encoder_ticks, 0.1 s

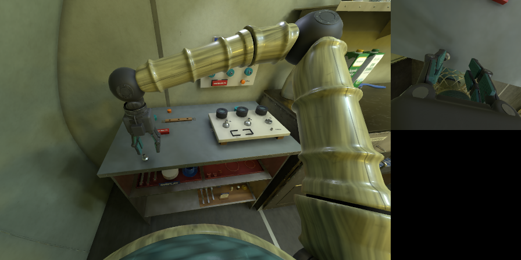R joints 123 19 80 119 -61 -77 94, 492 115 76, 0 -1 -100, 1 -100 1, 54. Torso joints 399. Base. Head -8 40. Camera 134 -11 437, 76 -11 -64, -14 -99 0
3452,2264,2959,3404,1355,1169,3113,54,399,0,0,2048,1958,2504

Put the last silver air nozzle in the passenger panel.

3448,2235,2964,3392,1353,1181,3129,54,399,0,0,2048,1957,2504
